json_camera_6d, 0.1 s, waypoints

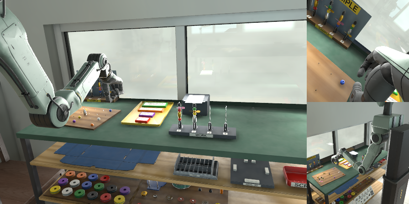R -202 -4 1282, 8 93 37, 28 -37 88, 6, tips 22 38 129, 24 74 130, 8 52 89, -14 49 79. Base. Camera 466, -6 -94 -32
{"arm": {"position": [-0.202, -0.004, 1.282], "rotation": [-0.956, -0.033, 0.291, 0.282, -0.374, 0.884], "gripper": 0.006, "thumb": [0.022, 0.038, 0.129], "index": [0.024, 0.074, 0.130], "middle": [0.008, 0.052, 0.089], "ring": [-0.014, 0.049, 0.079]}, "base": [0.000, 0.000, 0.000]}

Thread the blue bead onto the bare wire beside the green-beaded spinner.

{"arm": {"position": [-0.218, 0.013, 1.302], "rotation": [-0.960, -0.038, 0.278, 0.272, -0.377, 0.885], "gripper": 0.006, "thumb": [0.022, 0.038, 0.129], "index": [0.024, 0.074, 0.131], "middle": [0.008, 0.052, 0.089], "ring": [-0.014, 0.049, 0.079]}, "base": [0.000, 0.000, 0.000]}
